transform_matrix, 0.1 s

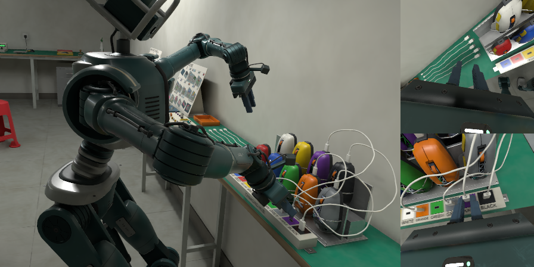R 520 -125 862, 63 30 -72, 43 -90 0, 15. L 414 271 1048, 36 32 -87, -30 -85 -44, 26. Base. Camera 337 -996 1307, -7 96 -28, 99 10 7
right matrix: 0.646 0.430 0.630 0.520 0.307 -0.903 0.301 -0.125 0.699 -0.001 -0.716 0.862; gripper: 0.015
left matrix: 0.882 -0.302 0.362 0.414 -0.422 -0.847 0.322 0.271 0.209 -0.437 -0.875 1.048; gripper: 0.026
base: 0.000 0.000 0.000

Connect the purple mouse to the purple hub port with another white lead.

right matrix: 0.646 0.429 0.631 0.520 0.307 -0.903 0.300 -0.125 0.699 0.000 -0.715 0.854; gripper: 0.000
